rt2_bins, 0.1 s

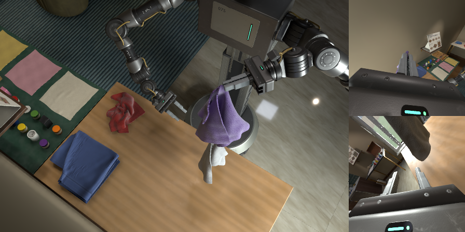R 463 -62 1020, 7 93 -35, 82 -25 -51, 45. L 577 181 1645, 75 -64 -15, -66 -73 -19, 3. Base. Camera 1091 356 2482, -37 -27 -89, -54 84 -3

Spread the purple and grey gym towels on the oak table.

0 128 128 128 128 128 128 152 127 127 129 132 121 122 255 128 128 128
